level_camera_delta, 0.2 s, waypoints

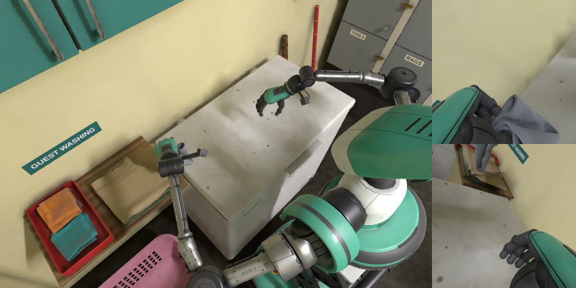R 190 906 769, -8 100 0, -100 -8 -1, 50, tips 15 14 124, 21 79 125, 4 79 125, -13 80 122, -28 81 109. L -187 856 538, -4 97 23, 35 23 -91, 0, tips 13 -41 122, 16 -60 124, 6 -45 62, -10 -43 56, -22 -42 51. Base. Camera 1906, -3 83 56, 100 4 0

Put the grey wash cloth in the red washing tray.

R499500500500500500501t500500500i500500500m500499500r500500500l500500500 L488498501503485502500t508466480i508538478m500500500r500500500l501501501 B500500500
